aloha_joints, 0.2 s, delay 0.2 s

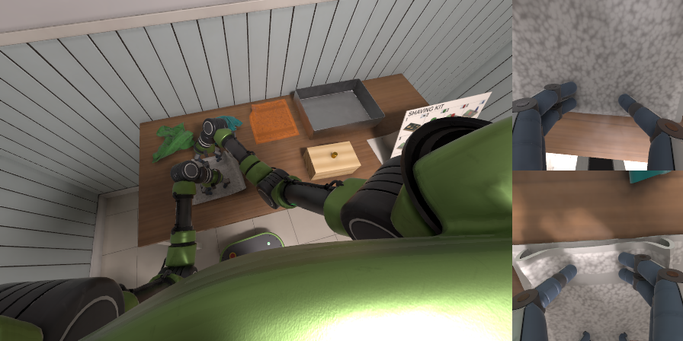R joints -23 26 68 37 -78 110, 580 63 32, 0 0 -100, 0 -100 0, 53, tips 0 -36 146, 12 34 147, -12 34 147. L joints -14 -4 107 38 -91 109, 423 64 32, 0 0 -100, 0 -100 0, 53, tips 0 36 146, 12 -34 146, -12 -35 147. Torso joints 701. Base. Camera 92 -18 835, 41 -13 -90, -31 -95 0
[-0.251, -0.077, 1.873, 0.670, -1.584, 1.908, 0.42, 0.000, 0.036, 0.146, 0.012, -0.034, 0.146, -0.012, -0.035, 0.147, -0.404, 0.453, 1.181, 0.651, -1.367, 1.921, 0.42, 0.000, -0.036, 0.146, 0.012, 0.034, 0.147, -0.012, 0.034, 0.147, 0.701, 0.000, 0.000, 0.000]

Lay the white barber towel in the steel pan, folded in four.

[-0.251, -0.080, 1.836, 0.671, -1.552, 1.883, 0.42, 0.000, 0.035, 0.146, 0.012, -0.035, 0.147, -0.012, -0.035, 0.147, -0.403, 0.456, 1.139, 0.657, -1.336, 1.895, 0.42, 0.000, -0.036, 0.146, 0.012, 0.034, 0.147, -0.012, 0.035, 0.147, 0.701, 0.000, 0.000, 0.000]
